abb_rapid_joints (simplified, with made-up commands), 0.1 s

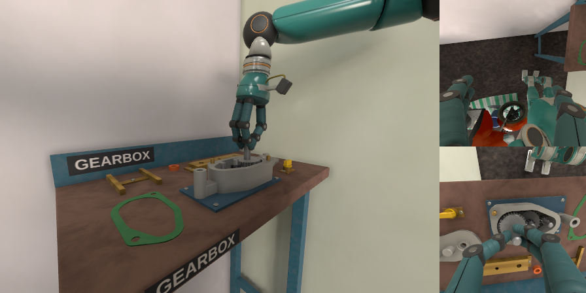R joints 115 98 -84 114 107 -80 -59, 458 -331 90, 0 9 -100, -15 98 9, 2, tips 0 -10 145, 12 7 146, -12 13 147. L joints 37 139 17 99 -38 102 -61, 366 328 345, 0 0 -100, 0 -100 0, 126, tips 0 75 145, 12 -74 147, -12 -74 147. Torso joints 368. Base. Head -34 10. Camera 170 -53 148, 81 -56 -17, -57 -82 0
T_ROB_R: MoveAbsJ [115.3,98.4,-84.3,114.0,106.9,-80.3,-58.8], v10, fine, tool0;
T_ROB_R: g_MoveTo 2.3;
T_ROB_R: Set_thumb [0.0,-9.5,145.1];
T_ROB_R: Set_index [11.5,7.3,145.6];
T_ROB_R: Set_middle [-11.5,12.5,146.6];
T_ROB_L: MoveAbsJ [37.5,139.0,16.6,99.2,-38.2,102.0,-60.7], v10, fine, tool0;
T_ROB_L: g_MoveTo 126.1;
T_ROB_L: Set_thumb [0.0,75.1,145.4];
T_ROB_L: Set_index [11.5,-74.1,146.5];
T_ROB_L: Set_middle [-11.5,-74.1,146.5];
Set_torso [368.1];
Set_base [0.0,0.0,0.0];
Set_head [-34.4,9.5];

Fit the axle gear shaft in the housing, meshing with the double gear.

T_ROB_R: MoveAbsJ [114.9,98.3,-84.3,114.1,106.6,-79.9,-58.7], v30, fine, tool0;
T_ROB_R: g_MoveTo 0.0;
T_ROB_R: Set_thumb [0.0,2.8,139.2];
T_ROB_R: Set_index [11.5,0.3,142.7];
T_ROB_R: Set_middle [-11.5,0.2,141.5];
T_ROB_L: MoveAbsJ [37.6,138.9,16.6,99.3,-38.3,102.0,-60.7], v10, fine, tool0;
